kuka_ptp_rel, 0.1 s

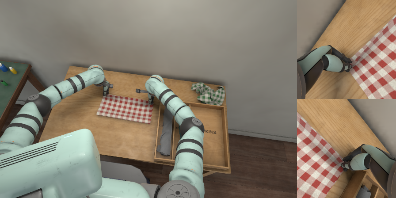R joints 61 25 -62 58 82 -85 70, 540 -116 23, -47 2 -88, 88 -3 -47, 0, tips 13 41 104, 19 47 107, 4 34 101. L joints 62 28 -65 55 85 -81 61, 552 145 23, -46 2 -89, -89 3 46, 0, tips 13 -42 103, 21 -45 106, 4 -36 102. Torso joints 310. Base. Camera 52 -138 985, 47 3 -88, 14 -99 3

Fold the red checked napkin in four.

R: PTP_REL {A1 0.04, A2 -0.03, A3 0.02, A4 -0.10, A5 0.03, A6 0.00, A7 -0.08}
R: GRIP(6.2)
R: SET_thumb({thumb_x -1.2, thumb_y -4.6, thumb_z 0.9})
R: SET_index({index_x -0.1, index_y 1.0, index_z -0.1})
R: SET_middle({middle_x -0.1, middle_y 1.3, middle_z 0.6})
L: GRIP(5.4)
L: SET_thumb({thumb_x -0.6, thumb_y 1.6, thumb_z 0.0})
L: SET_index({index_x -0.1, index_y -0.9, index_z 0.0})
